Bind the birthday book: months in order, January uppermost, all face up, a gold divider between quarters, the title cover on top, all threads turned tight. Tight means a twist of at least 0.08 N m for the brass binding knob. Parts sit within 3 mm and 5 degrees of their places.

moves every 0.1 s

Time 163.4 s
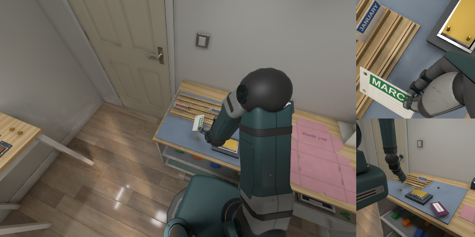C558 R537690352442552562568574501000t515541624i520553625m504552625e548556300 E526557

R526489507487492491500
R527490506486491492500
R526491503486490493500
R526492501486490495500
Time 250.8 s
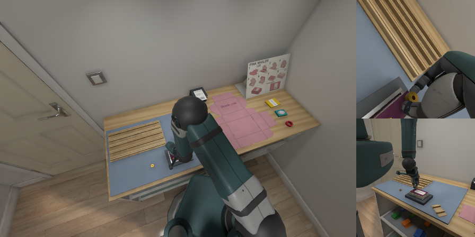C558 R491722326498600500446499584004t516535623i516565625m506544563e511582305 E526557

R508503501488545532500t501512496i502486496m500501499
R508504498493542537500
R508504497497537538500t501509497i502490497
R506504498500521525500t500503499i500497499
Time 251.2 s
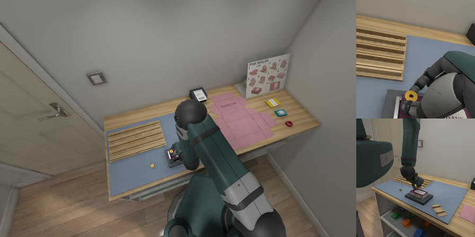C558 R492723326446584504507500600004t516536623i516564625m506545563e512593310 E526557

R503502499501505506500t499498500i499501500m500499501
R499499501500489486500t498497500i499503500
R496498502500476472500i500502500
R494497502504465466500t498499500
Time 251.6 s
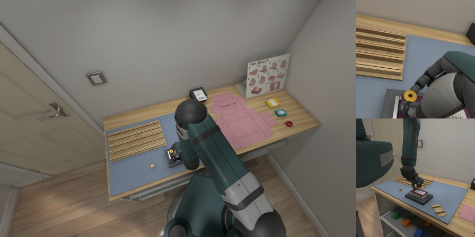C558 R492723326458591498495500600007t518534623i515567625m506544563e512589309 E526557

R494497500508458466500t498499500i500498500
R495499499513455469500t497499500
R495500497518454472500t498494501m500500508
R496500495523454475500
